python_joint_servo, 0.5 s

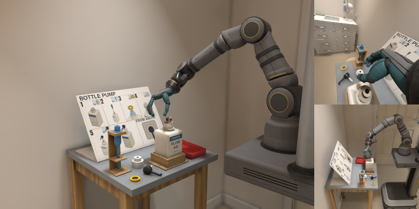R joints 9 23 17 103 52 49 -58, 470 191 1014, -34 38 -86, 75 66 0, 33, tips 13 17 104, 17 62 105, 4 63 105. Torso joints 571. Base. Camera -284 938 1263, 70 -69 -20, -70 -71 0
arm.servo_j([0.149, 0.399, 0.295, 1.803, 0.902, 0.851, -1.013])
arm.gripper.move(0.033)
arm.move_thumb(0.013, 0.017, 0.104)
arm.move_index(0.017, 0.062, 0.105)
arm.move_middle(0.004, 0.063, 0.105)
torso.move(0.571)
base.move(0.000, 0.000, 0.000)

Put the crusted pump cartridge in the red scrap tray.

arm.servo_j([0.295, 0.518, 0.256, 1.722, 0.924, 1.083, -1.103])
arm.gripper.move(0.034)
arm.move_thumb(0.013, 0.016, 0.104)
